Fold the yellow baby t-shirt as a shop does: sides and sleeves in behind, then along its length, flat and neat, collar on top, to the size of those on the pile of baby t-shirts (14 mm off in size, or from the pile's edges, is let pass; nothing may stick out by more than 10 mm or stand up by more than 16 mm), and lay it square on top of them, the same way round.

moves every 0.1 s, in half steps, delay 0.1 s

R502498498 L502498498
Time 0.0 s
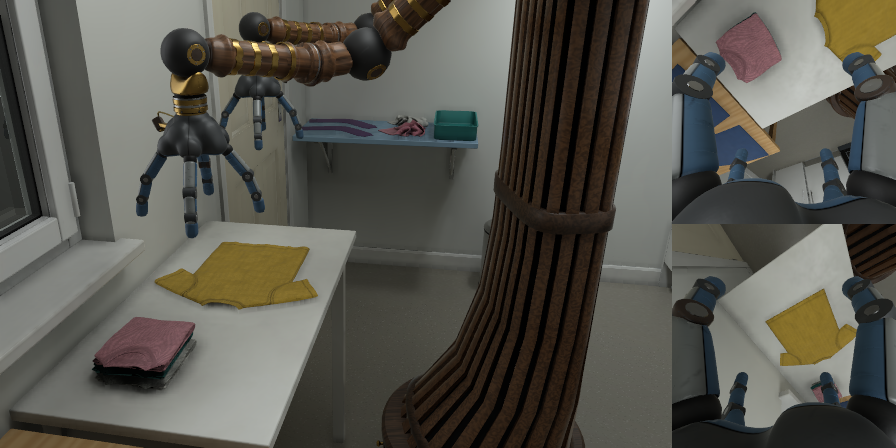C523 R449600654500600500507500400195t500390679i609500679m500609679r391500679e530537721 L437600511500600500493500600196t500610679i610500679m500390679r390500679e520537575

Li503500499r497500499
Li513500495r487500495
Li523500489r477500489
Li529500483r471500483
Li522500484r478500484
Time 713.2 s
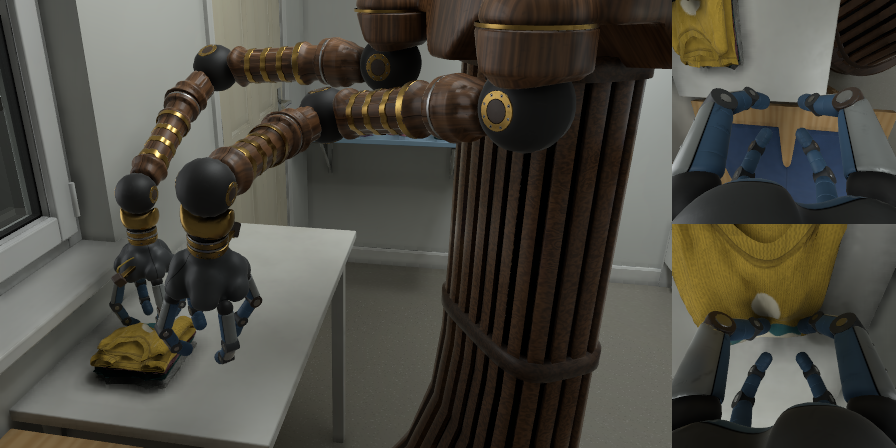C523 R403670526500600500443500582061t500460678i540500678m500541679r459500679e432549613 L450635453490598519583498556062t500540679i541500679m500459679r459500679e499562534

R504476499t500498501i502500501
R503458499
R503444499e499466502
R503442499497500501500e504464512
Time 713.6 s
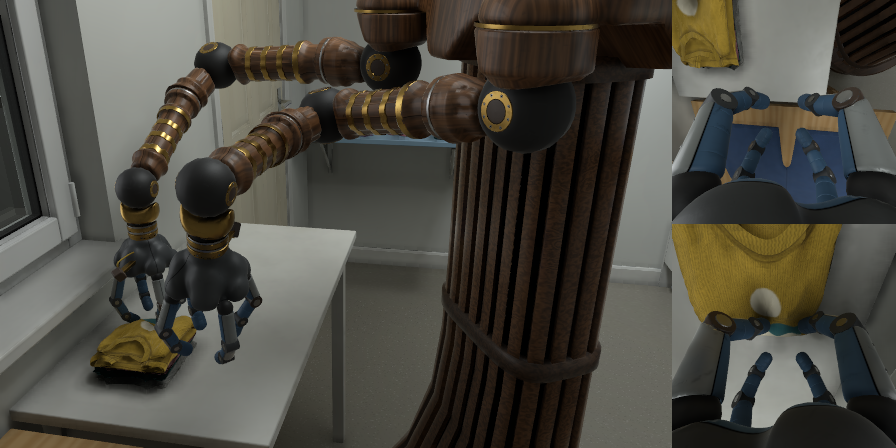C523 R403665526500600500443500582062t500459679i541500679m500541679r459500679e432547614 L450635453490598519583498556062t500540679i541500679m500459679r459500679e499562534

R505452498490500503500
R506462494484500503500i499500500
R508470490480502504500
R507472486480502504500
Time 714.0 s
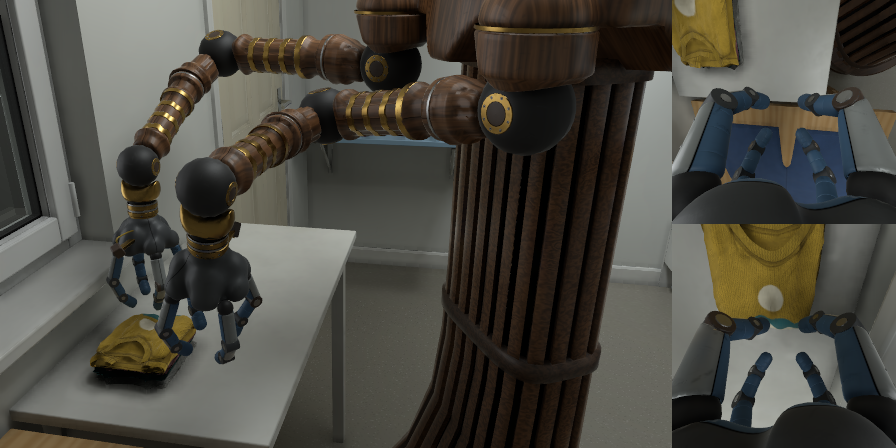C523 R403655525498600493443504582063t500459679i541500679m500541679r459500679e435541620 L451635453490598519583498556062t500540679i541500679m500459679r459500679e499562535

R509474480480500504500
R514476473480500504500
R516482472480500504500e517518523
R517486468480500504500e516520522
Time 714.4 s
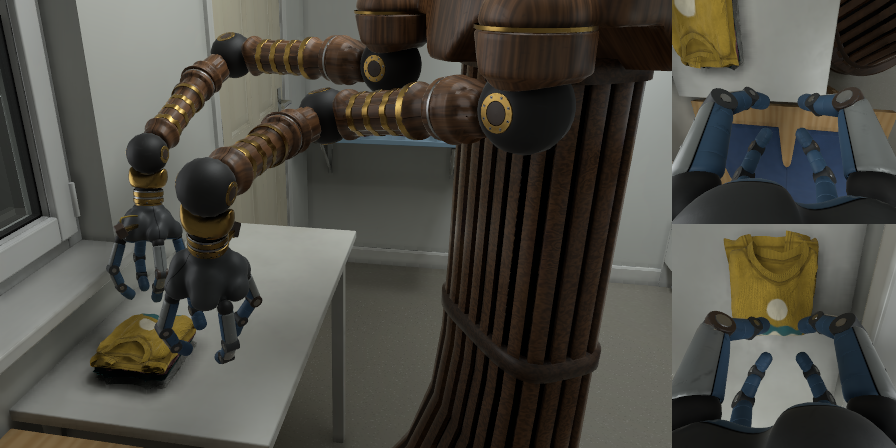C523 R405649521495597478444515581063t500459679i540500679m500541679r459500679e440543628 L450635453490598519583498556062t500540679i541500679m500459679r459500679e498562534

R517490464480502504500e514526520
R516494467482502502500e514534515
R508492484490500503500e508520507
R506500496e503510503
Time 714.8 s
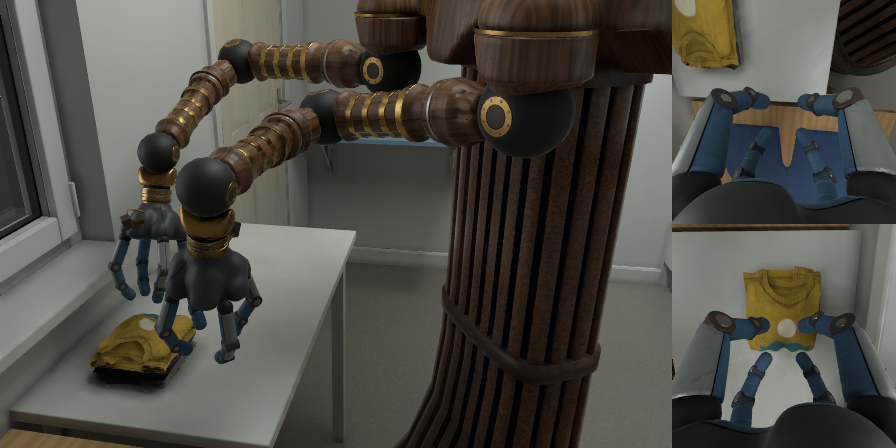C523 R407647513493593464444526579063t500459679i540500679m500541679r459500679e443548632 L450635453490598519583498556062t500540679i541500679m500459679r459500679e498562534

Re500504500
hold
R503498497503500499500t500498500i503500500m500502500r497500500
R503500492508500496500
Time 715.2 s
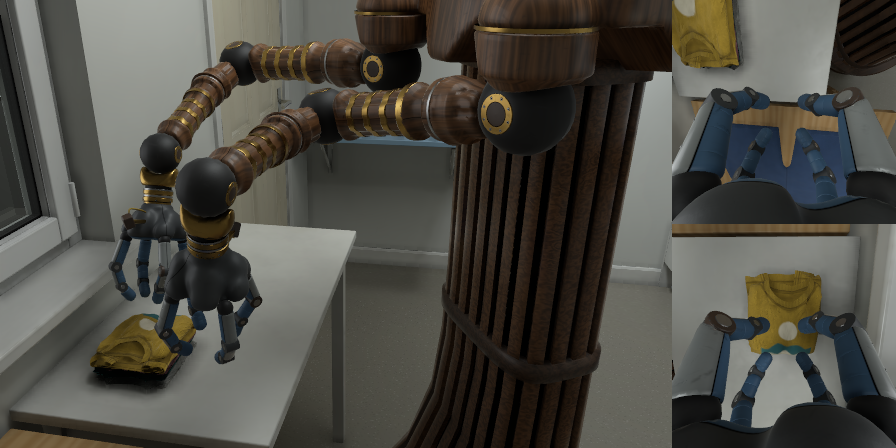C523 R408647513492593463444526578063t500459679i540500679m500541679r459500679e444549632 L450635453490598519583498556062t500540679i541500679m500459679r459500679e498562534

R500500487512500496500t500497500i504500500m500504500r497500500
R498502487516500497500t500496500i504500500m500504500r497500500
R499502489516500497500r497500500
R501504490514500496500t500496500i505500500m500504500r495500500
